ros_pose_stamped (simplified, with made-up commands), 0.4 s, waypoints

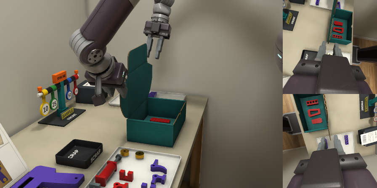R 564 -262 1053, 10 37 -92, 99 1 11, 28. L 560 97 1016, 0 -73 -68, -100 -1 0, 27. Base. Camera 241 855 1276, 30 -90 -31, -95 -31 0
right_pose: {position: {x: 0.5640, y: -0.2621, z: 1.0533}, orientation: {x: -0.684, y: -0.703, z: -0.171, w: 0.096}}
right_gripper: {position: 0.0279}
left_pose: {position: {x: 0.5603, y: 0.0974, z: 1.0155}, orientation: {x: 0.651, y: -0.647, z: 0.282, w: 0.280}}
left_gripper: {position: 0.0270}
base: {forward: 0.0000, left: 0.0000, turn_left: 0.000}

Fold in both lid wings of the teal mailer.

right_pose: {position: {x: 0.5663, y: -0.2578, z: 1.0361}, orientation: {x: -0.688, y: -0.701, z: -0.141, w: 0.125}}
left_pose: {position: {x: 0.5644, y: 0.0806, z: 0.9947}, orientation: {x: 0.653, y: -0.643, z: 0.284, w: 0.283}}
base: {forward: -0.0001, left: 0.0000, turn_left: 0.000}
